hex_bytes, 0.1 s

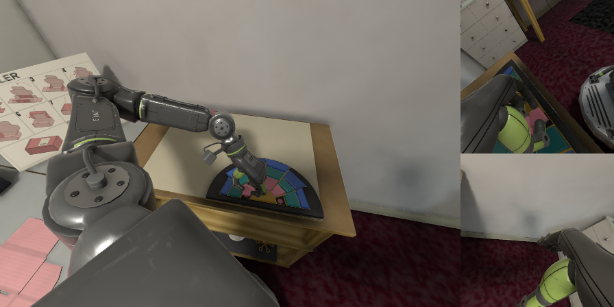R 496 281 135, 0 100 0, 70 0 72, 96, tips 15 -12 123, 21 106 124, 4 106 125, -13 107 122, -28 104 102. L 52 485 266, -8 98 -16, -90 0 43, 10, tips 18 -29 107, 18 -63 108, 6 -45 63, -10 -43 56, -22 -42 51. Base. Head 44 49. Camera 538, 0 75 66, 100 0 0

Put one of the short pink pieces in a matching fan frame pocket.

8008008008008008000008008008008008008008008008008008008008008008007E78078307FB80181AFFF800800800800800800800800800800800800800800800800800800800800
